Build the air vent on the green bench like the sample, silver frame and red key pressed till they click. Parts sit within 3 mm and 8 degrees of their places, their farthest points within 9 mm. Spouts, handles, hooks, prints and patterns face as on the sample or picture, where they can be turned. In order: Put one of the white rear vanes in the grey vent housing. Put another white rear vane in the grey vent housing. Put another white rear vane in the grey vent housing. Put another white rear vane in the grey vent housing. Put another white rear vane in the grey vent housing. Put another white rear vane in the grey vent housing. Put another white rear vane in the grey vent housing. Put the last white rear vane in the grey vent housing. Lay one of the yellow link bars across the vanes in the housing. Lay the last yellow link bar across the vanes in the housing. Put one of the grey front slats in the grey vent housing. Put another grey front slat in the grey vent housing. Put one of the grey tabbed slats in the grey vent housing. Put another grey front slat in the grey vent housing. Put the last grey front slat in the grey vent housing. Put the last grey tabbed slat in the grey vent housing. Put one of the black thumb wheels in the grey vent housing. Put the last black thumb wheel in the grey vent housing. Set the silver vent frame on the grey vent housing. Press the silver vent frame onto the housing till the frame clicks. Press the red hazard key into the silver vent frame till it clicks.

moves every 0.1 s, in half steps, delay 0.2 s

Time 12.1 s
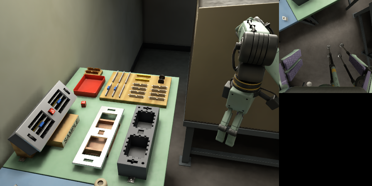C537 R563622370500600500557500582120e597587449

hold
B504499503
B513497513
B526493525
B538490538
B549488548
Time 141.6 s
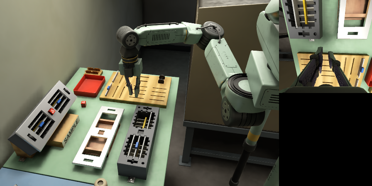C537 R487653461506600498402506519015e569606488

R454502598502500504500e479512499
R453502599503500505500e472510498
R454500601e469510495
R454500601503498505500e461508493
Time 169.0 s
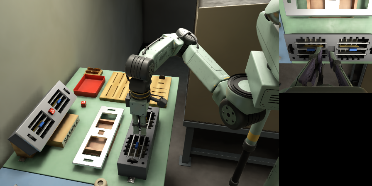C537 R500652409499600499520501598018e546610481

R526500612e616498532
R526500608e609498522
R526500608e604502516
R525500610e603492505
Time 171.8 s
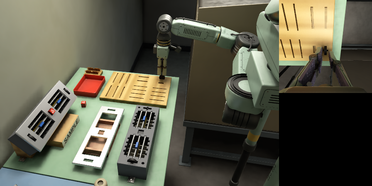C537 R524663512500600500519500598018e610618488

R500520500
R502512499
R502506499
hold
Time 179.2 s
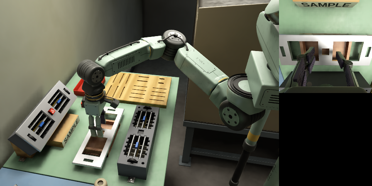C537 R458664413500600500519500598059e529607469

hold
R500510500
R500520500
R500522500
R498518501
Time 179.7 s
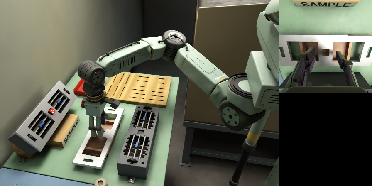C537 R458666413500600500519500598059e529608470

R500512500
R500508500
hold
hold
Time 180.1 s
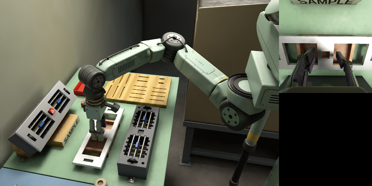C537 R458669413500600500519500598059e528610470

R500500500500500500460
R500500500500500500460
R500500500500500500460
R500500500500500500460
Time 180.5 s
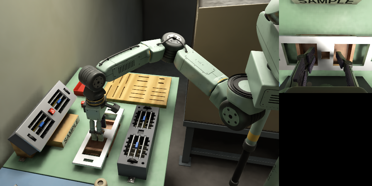C537 R458669413500600500519500598056e528610470

R500500500500500500460
R500500500500500500490
R500500500500500500490
R500500500500500500490
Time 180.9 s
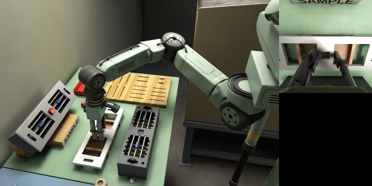C537 R458669413500600500519500598044e528610470

R500498500
R500488500
R502474499
R506450499e509470496
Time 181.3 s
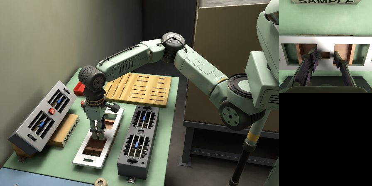C537 R458669413500600500519500598044e528610470

R514432497e515460495
R535424494e525458501
R559432489e536462509
R583454484e540488523
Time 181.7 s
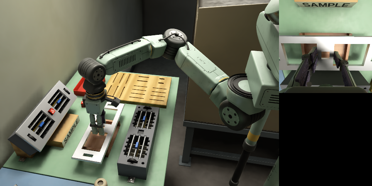C537 R460658412500600500519500598044e532603470

R596478482e538514533
R602492481
R600500482
R593510481
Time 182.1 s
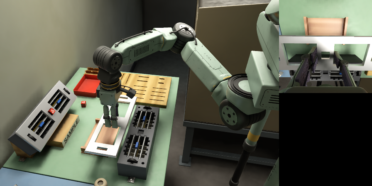C537 R480650409499600500519500598044e541602475

R577518485
R550522489
R526522494e512502505
R508514498
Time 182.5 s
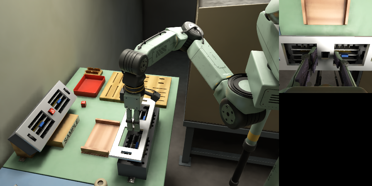C537 R496652406499600500519500598044e547603480

hold
R500500500
hold
hold
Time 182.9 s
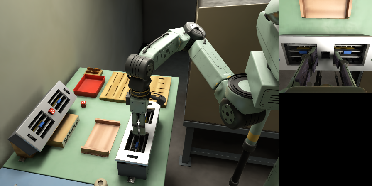C537 R498654405500600500519500598044e548603480

R500502500
R498506501
R498508501
R500510500
R500512500
R500512500
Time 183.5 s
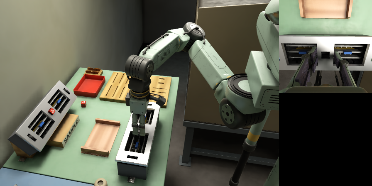C537 R497656405500600500519500598044e548604480

R500510500
R500508500
R500504500
hold
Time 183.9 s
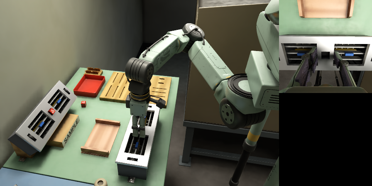C537 R497658405500600500519500598044e548605480

hold
R500502500500500500510
R500502500500500500506
hold
hold
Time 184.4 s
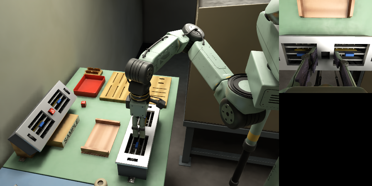C537 R497658405500600500519500598046e548605480

R500494500
R500486500
R500484500
R500488500
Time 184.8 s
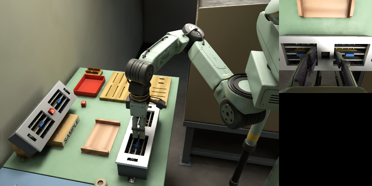C537 R497657405500600500519500598050e548604480

hold
hold
R500500500500500500474
hold
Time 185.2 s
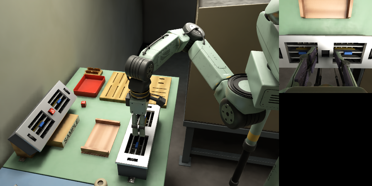C537 R497656405500600500519500598050e548604480

hold
hold
hold
hold
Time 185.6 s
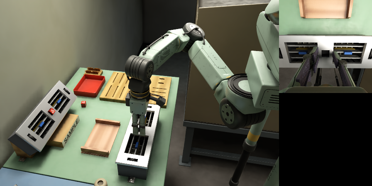C537 R497656405500600500519500598031e548604480

hold
R500506500
R500514500
R500520500
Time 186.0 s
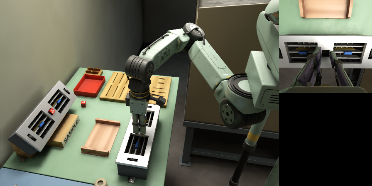C537 R497656405500600500519500598024e548604480

R500524500
R500532500
R500536500
R500540500
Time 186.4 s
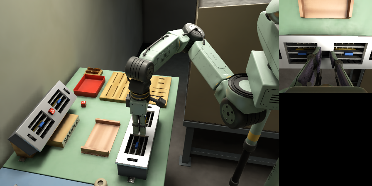C537 R497657405499600500519500598024e547605480

hold
R501530502
R500518500
R500508500e504496500
R500498500
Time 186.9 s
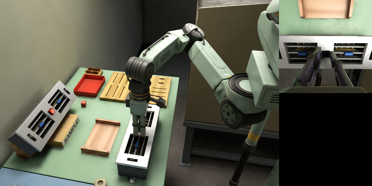C537 R497657405500600500519500598024e547605480

R500496500
R500494500500500500527
hold
R500498500
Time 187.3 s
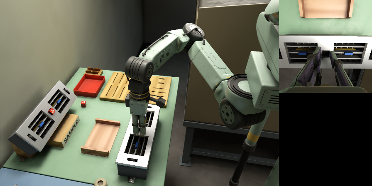C537 R497656405500600500519500598024e548604480

hold
hold
hold
hold
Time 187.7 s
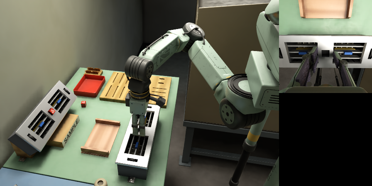C537 R497656405500600500519500598051e548604480

R500510500
R500518500
R500514500
R500508500
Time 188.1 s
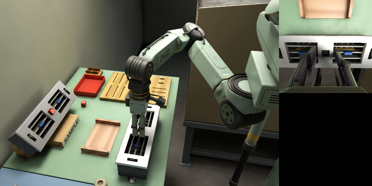C537 R497657405500600500519500598051e548605480

hold
R500500500500500500460
R500500500500500500460
R500500500500500500460
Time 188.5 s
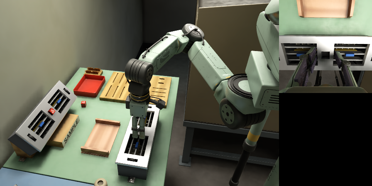C537 R497659405500600500519500598051e547605480

R500500500500500500460
R500500500500500500490
R500500500500500500490
R500500500500500500490
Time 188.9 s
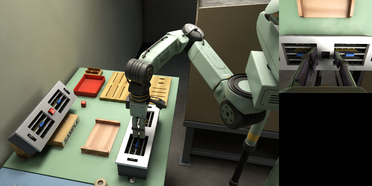C537 R497658405500600500519500598044e547605480

hold
hold
R500496500
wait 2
R500496500500500500510
R500496500500500500508
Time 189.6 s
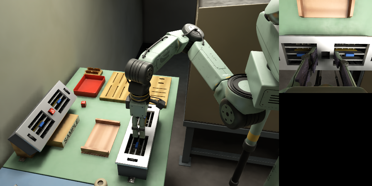C537 R497658405500600500519500598044e547605480

hold
hold
R500494500
R501482502
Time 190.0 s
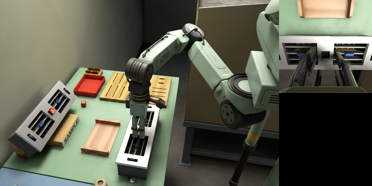C537 R497658405500600500519500598052e547605480

R492476511
R475476526
R459482538500486500475
R453490545500460500500e497520508
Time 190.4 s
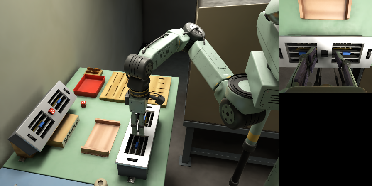C537 R494653409500600500518500598052e548604480

R449496550501442502500
R443500557501434502500e489532505
R437502562500430500500e494512501
R435502563500432500500e492502497
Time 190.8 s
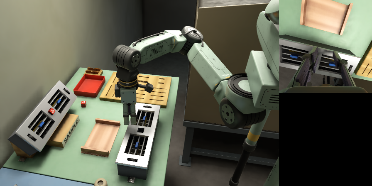C537 R484652418500600500482500598033e546610482

R432498567501430502500e487506495
R436502565501432502500e488496493
R435500563501432502500e484494490
R435498563502430504500e477504489
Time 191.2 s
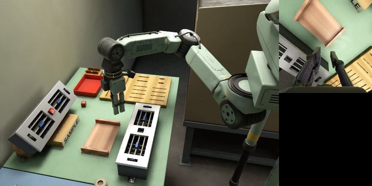C537 R470652432501600499437501578027e544611481

R433500564501430502500e470518488
R433502564501432502500e466518485
R433500564501430502500e462514481
R435500563502430504500e461510479
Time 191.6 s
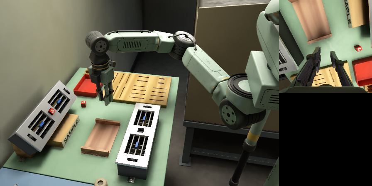C537 R455652447501600499405501532027e538613478

R436504560501444502500e461506475
R435510558503466501500
R438516550504486503500
R443526539
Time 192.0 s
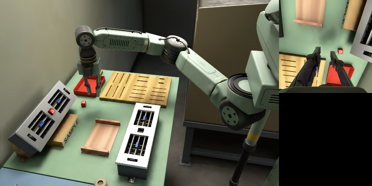C537 R443653459501600499400501500027e529615472

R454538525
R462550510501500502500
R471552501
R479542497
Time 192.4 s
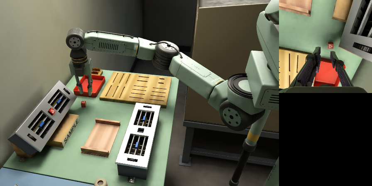C537 R433661465501600499400501498027e521619467

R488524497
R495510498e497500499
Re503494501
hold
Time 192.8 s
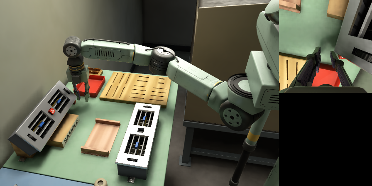C537 R430667464500600500400500498027e519622465

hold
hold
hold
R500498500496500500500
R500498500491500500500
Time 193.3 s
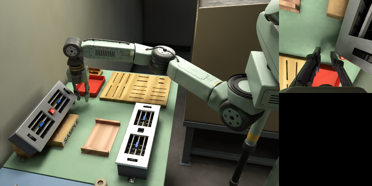C537 R430667464500600499400500498027e519621465

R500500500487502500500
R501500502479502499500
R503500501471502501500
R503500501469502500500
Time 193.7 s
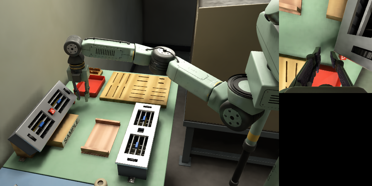C537 R430666464500599490400500499027e519623465

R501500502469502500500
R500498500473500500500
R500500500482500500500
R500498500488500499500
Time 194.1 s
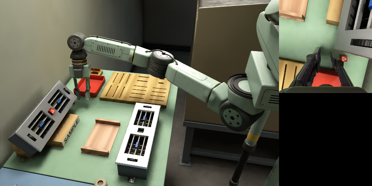C537 R431666464500594467400500500027e517626464

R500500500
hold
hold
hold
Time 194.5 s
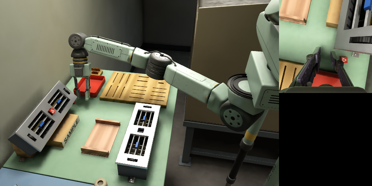C537 R431666465500593464400500500027e516626463

B504499500
B515495500
B529491500
B538488500
B537489500
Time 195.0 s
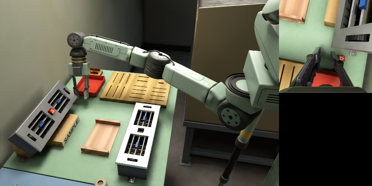C537 R426666467500593464400500500027e511626466

B525492500
hold
hold
hold
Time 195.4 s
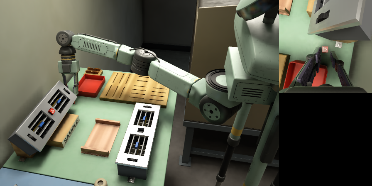C537 R415667473501593464400501500027e500626471

hold
hold
hold
hold
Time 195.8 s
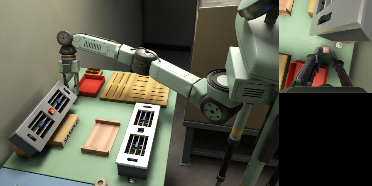C537 R416666473500593464400500500027e501626471

hold
R498516492
R498528483
R499530485
R500520491
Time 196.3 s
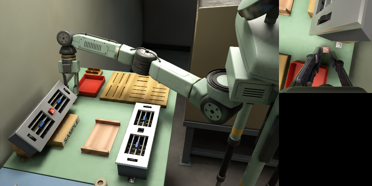C537 R416668472500593464400500500027e502628472

R500512496
R499506498
hold
R500500500501500502473
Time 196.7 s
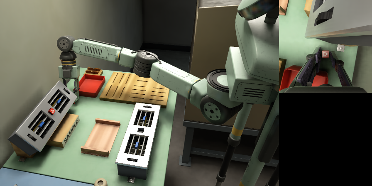C537 R416672470500593464400500500027e502631473

hold
hold
hold
hold
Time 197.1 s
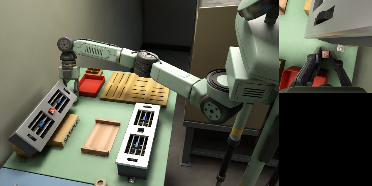C537 R416672470500593464400499500019e503631473

hold
hold
R511498499
R522496496
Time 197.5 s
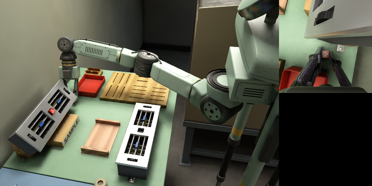C537 R416672470500593464400500500019e503631473

R541496493
R553496490e555514549
R549500491e549510541
R539502494e534508528
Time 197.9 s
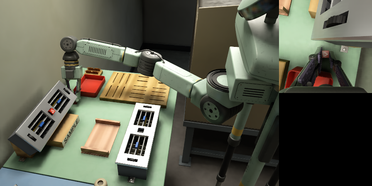C537 R423671468499594465400499500019e512633481

R526504494e524508517
R520504495499500498510
R513504498499500498506
R504500500
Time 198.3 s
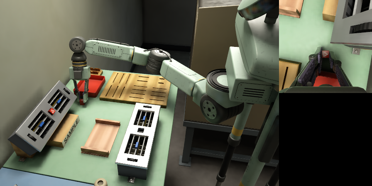C537 R429672467499593464400499500019e518635486

hold
hold
R500500500504500500500
R500500500509500500500
